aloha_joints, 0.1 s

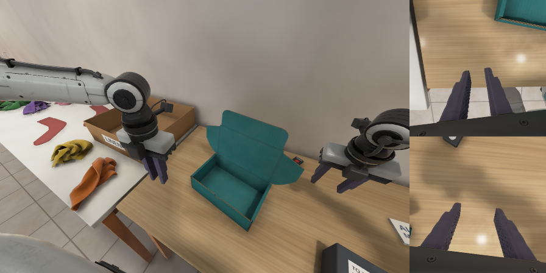R joints 112 43 -117 100 -91 72 -113, 535 -252 116, 24 -10 -97, -22 -98 5, 58. L joints 134 60 -125 130 108 -81 62, 337 249 162, 0 0 -100, 0 -100 0, 25. Torso joints 309. Base. Camera 151 31 511, 74 28 -61, 36 -93 0
[2.332, 1.052, -2.173, 2.270, 1.891, -1.414, 1.082, 0.19, 1.951, 0.757, -2.044, 1.741, -1.593, 1.262, -1.968, 0.45, 0.309, 0.000, 0.000, 0.000]

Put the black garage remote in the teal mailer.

[2.333, 1.052, -2.172, 2.268, 1.895, -1.416, 1.080, 0.19, 1.905, 0.653, -2.059, 1.616, -1.687, 1.203, -1.866, 0.45, 0.308, 0.000, 0.000, 0.000]
